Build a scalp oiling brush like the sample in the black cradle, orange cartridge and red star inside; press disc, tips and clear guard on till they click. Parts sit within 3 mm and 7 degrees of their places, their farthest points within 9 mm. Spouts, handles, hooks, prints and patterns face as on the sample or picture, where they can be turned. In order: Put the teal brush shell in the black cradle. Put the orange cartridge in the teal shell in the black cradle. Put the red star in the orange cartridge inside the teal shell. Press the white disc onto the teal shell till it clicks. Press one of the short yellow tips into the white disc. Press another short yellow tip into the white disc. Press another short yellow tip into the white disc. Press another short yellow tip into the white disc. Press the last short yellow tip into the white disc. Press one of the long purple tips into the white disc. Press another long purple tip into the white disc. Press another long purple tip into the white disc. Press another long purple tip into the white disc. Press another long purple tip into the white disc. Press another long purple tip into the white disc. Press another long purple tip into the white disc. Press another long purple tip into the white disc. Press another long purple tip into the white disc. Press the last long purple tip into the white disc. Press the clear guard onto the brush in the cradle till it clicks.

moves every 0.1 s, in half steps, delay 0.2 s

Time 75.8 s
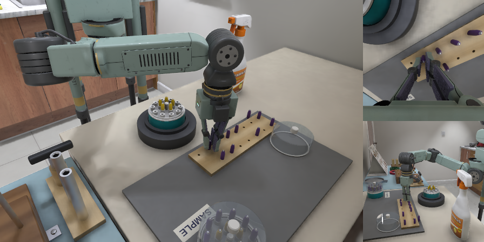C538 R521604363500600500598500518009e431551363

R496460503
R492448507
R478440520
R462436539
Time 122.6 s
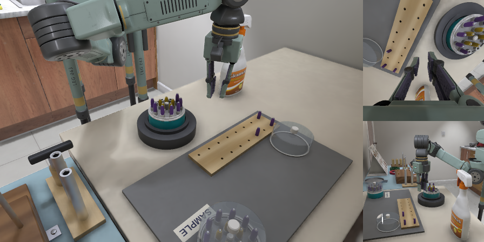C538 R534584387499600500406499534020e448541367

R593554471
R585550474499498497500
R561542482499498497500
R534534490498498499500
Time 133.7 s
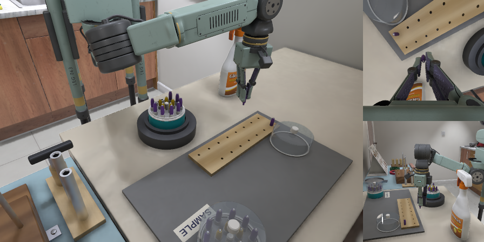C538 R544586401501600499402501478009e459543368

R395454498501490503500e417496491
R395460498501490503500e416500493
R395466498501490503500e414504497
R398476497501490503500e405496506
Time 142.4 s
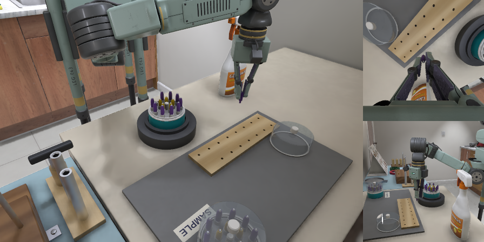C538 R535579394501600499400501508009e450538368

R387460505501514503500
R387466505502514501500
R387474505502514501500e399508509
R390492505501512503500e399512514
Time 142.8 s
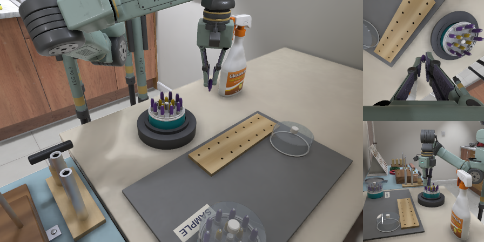C538 R515572395501600499401501517009e429535369

R393510504501512503500e392510526
R402530504503512504500
R415552504502514501500
R445560503502510501500
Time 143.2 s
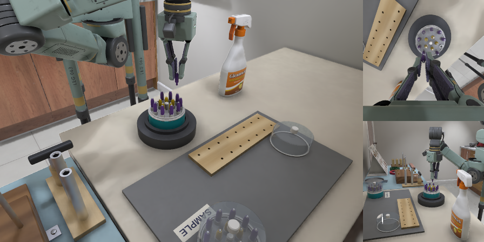C538 R490573395501600499404501527009e406538373

R472556502
R493536501501502503500
R500516500
R500504500
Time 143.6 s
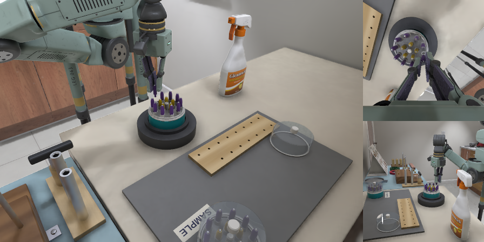C538 R483583396500600500405500531009e398544374

hold
hold
R502502501
R502506501
R502510501
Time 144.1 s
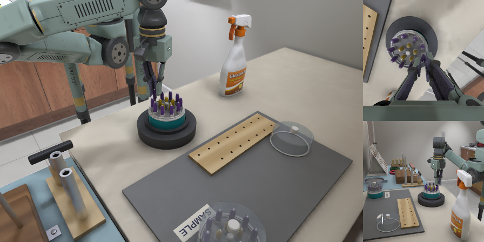C538 R483584396500600500405500532009e398544374

R501514498
R500512500
R499510502
R500514500
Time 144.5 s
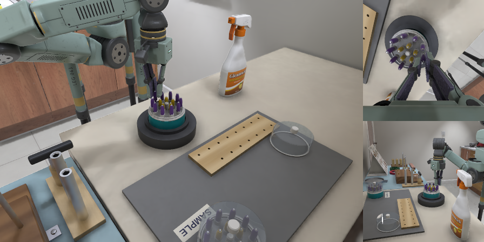C538 R483586396500600500405500532009e398545374

R500518500
R500518500
hold
hold
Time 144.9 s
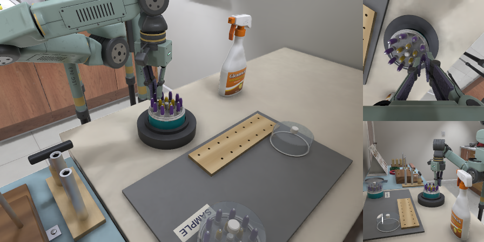C538 R483588396500600500405500532009e397545374

R500504500
R500502500500500500510
R500500500500500500505
hold
hold
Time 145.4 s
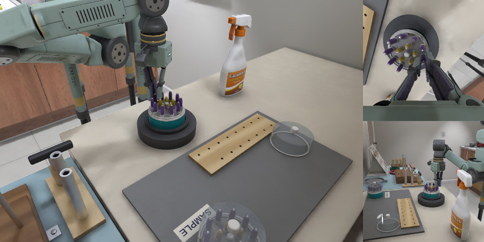C538 R483588396500600500405500532013e397545374

R500496500
R500478500500498500500e504498497
R505458498500496500500
R528452494500486500500
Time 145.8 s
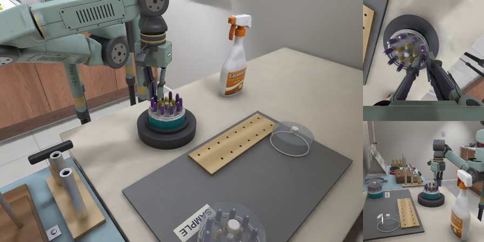C538 R483587396500600500405500532014e398545374

R551458488500476500518
R580470480500470500500
R596482475500468500500
R605494475500466500500e608500470
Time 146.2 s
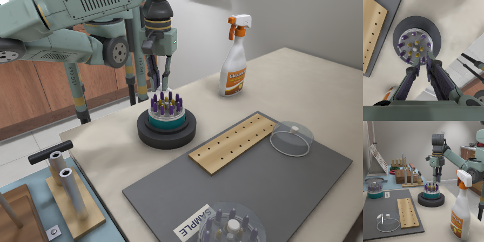C538 R490578394500600500402500520015e409541371

R608502474498466499500
R606510473499468497500
R608516472499468497500
R606522473499466497500
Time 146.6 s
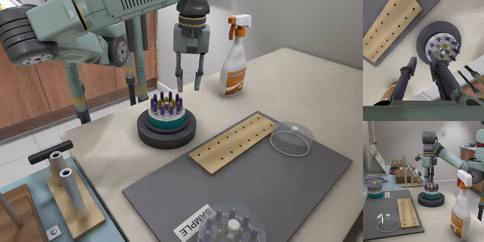C538 R512576389499600500400499496032e431541366

R608524474498466499500
R606526473498468499500
R606528473499468497500
R604532472499468497500
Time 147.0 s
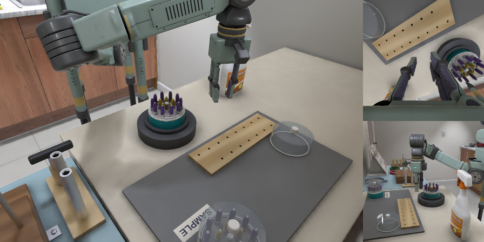C538 R534581384499600501404499473032e452544366

R606532473499466497500
R608530472499466497500
R608530472497466496500
R600526475497468496500
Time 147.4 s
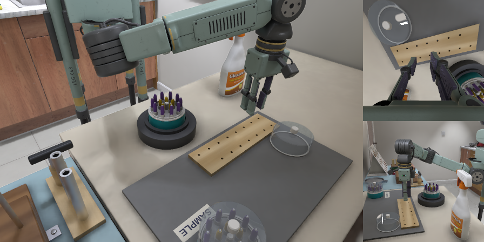C538 R559587378499600501415500448032e472549371

R592526477498468499500
R567522483498474499500
R538516488497480496500
R515508492
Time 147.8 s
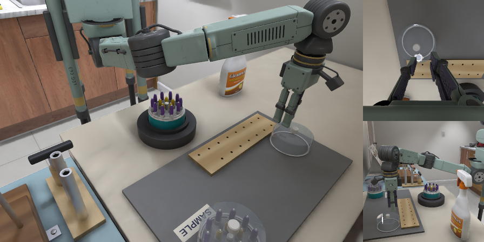C538 R576592374499600501427500432032e490552380

hold
R502502501500500500500
hold
hold
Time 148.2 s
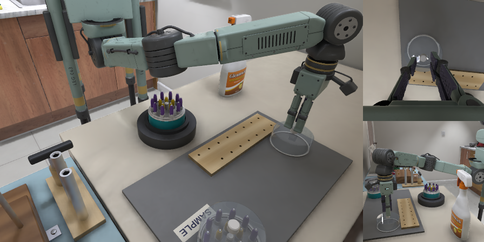C538 R579593373500600500431500428032e491553381

R498512499
R501522498
R501526498
R502520501
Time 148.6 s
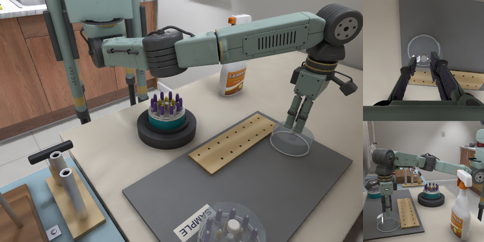C538 R579595373500600500431500427032e491554381

R500512500
hold
hold
R500498500500500500468
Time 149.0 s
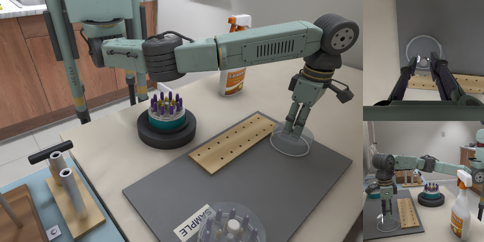C538 R579598373500600500431500428032e491555380

hold
hold
hold
hold
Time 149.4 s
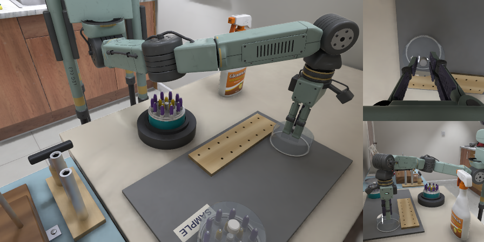C538 R579598373500600500431500428021e491555380

hold
hold
hold
R500498500
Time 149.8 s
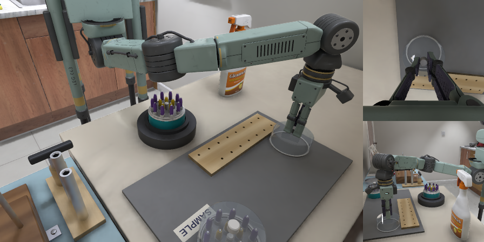C538 R579598373500600500431500428017e491555380

R500488500
R499474502500498500500
R492462503500492500500
R478458504500486500500
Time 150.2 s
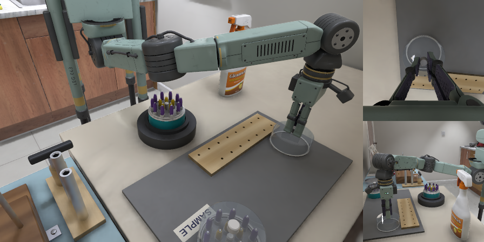C538 R579596373500600500431500427016e491554381

R448456509500478500500
R421454514500472500500e427484458
R406454517500470500500e414486456
R398452520502468501500e413488460
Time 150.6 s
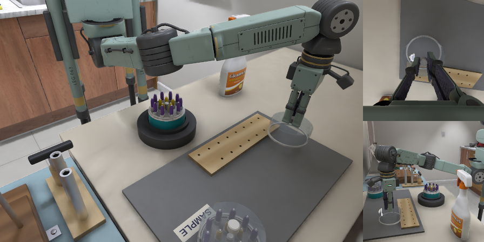C538 R570587375501600500443500418016e482550376

R395452521501468503500e411480468
R393452520501468503500e404460480
R395456521501468503500e405460488
R397460522501468503500
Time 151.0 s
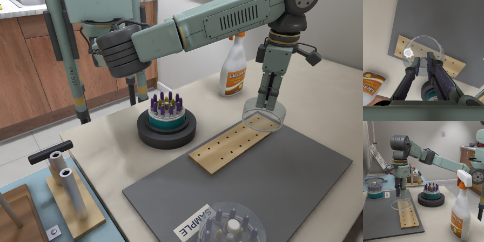C538 R548577379501600499463499407016e463544369

R395462521502468501500
R396466519504468502500
R393470520501466503500e404480503
R398478520501468503500e406480508
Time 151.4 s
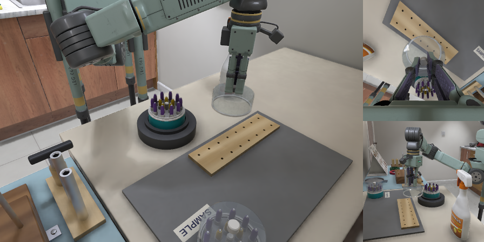C538 R529570382501600499482499402016e444542366

R397486522501468503500e409496507
R398496520504468502500e403500514
R401506517502468501500e403502518
R408512518501468503500e404498525
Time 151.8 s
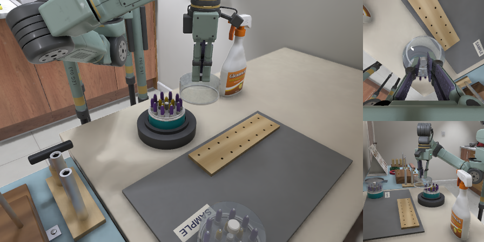C538 R508566386501600499505499400016e424539368

R435518514501474503500e433506517
R465522507502482501500e463514506
R487516503502490501500
R496506500
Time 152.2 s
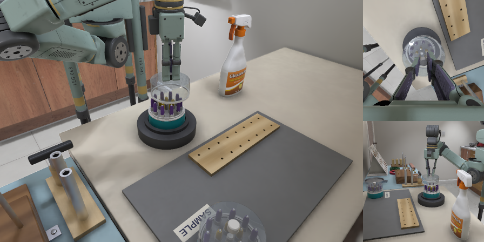C538 R491569389501600500526499404016e409541371

hold
hold
R502522501
R501542503
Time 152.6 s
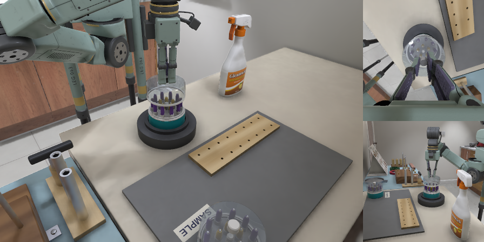C538 R491570389500600500528500404016e408541371

R501546503
R502534501
R500524500
R500520500
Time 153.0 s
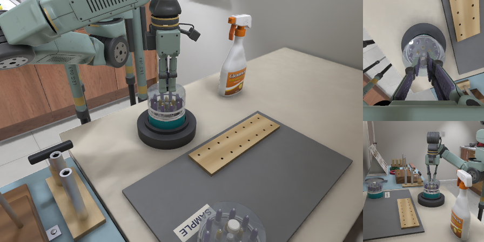C538 R491578390500600500528500404016e408545369

R500520500
R500518500
R500514500
hold
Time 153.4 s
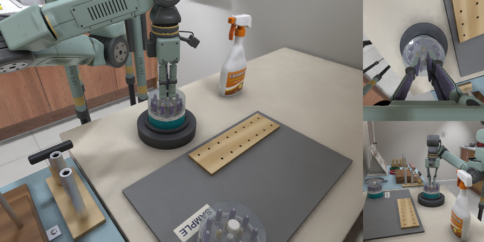C538 R491581390500600500528500404016e407546369

hold
R500520500e494502504
R500526500e489494508
R501530498e487492509
R500534500e487494507
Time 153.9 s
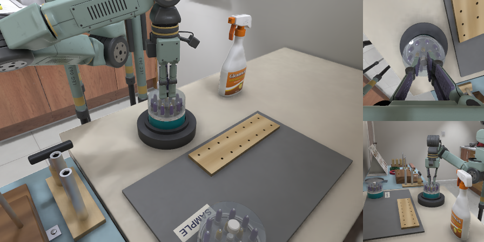C538 R491581390500600500528500404016e406545370

Re489502503
hold
hold
R500518500
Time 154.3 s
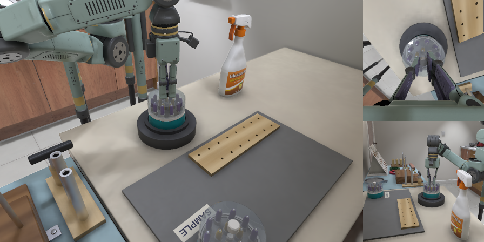C538 R491581390501600499528499404016e405543372

R500504500502500501513
R500500500
hold
hold
R500496500
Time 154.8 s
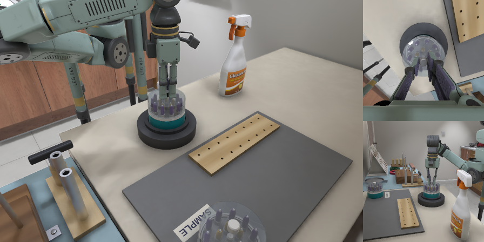C538 R491581390500600500528500404025e405543372

R500482500
R496466503
R489452512
R480448521500500500540
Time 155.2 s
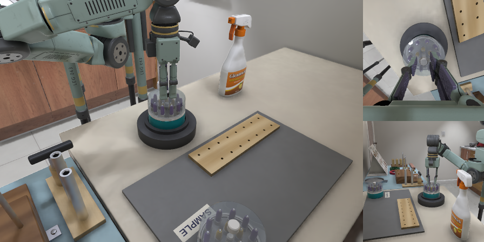C538 R491578390500600500528500404030e405541372

R482450522500500500540
R486458515499500502540
R494476508500500500540
R498492504502500501540
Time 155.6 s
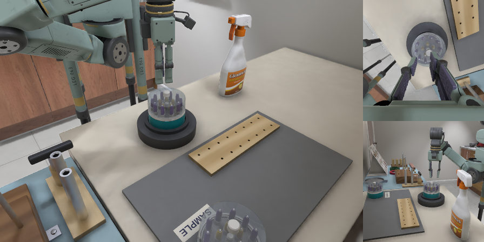C538 R487568393501600500528500404036e404536375

hold
hold
R500500500
hold
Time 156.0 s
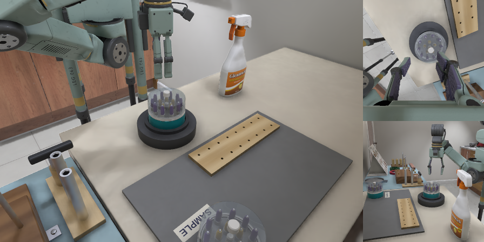C538 R487566394500600500528500404075e404536375

hold
hold
hold
hold
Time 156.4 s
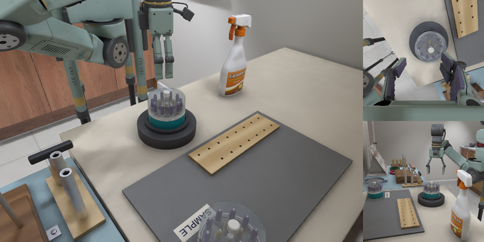C538 R487566394500600500528500404080e404536375

hold
hold
hold
hold
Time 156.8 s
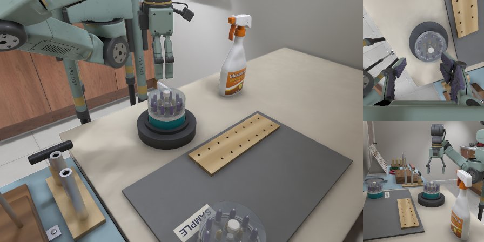C538 R487566394500600500528500404080e404536375

hold
hold
hold
hold
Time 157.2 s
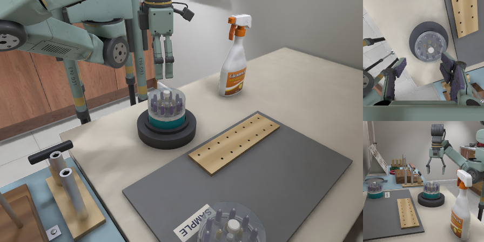C538 R487566394500600500528500404080e404536375

done
